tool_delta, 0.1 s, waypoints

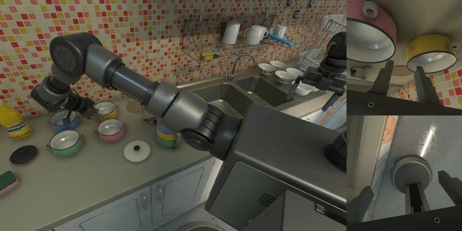R 528 356 516, 0 100 0, 86 0 -51, 110. L -331 579 641, 33 80 50, -69 -16 70, 36. Base. Camera 678, 4 66 75, 100 -7 0

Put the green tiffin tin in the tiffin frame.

R500500500 L593530436516544518500 B500500500
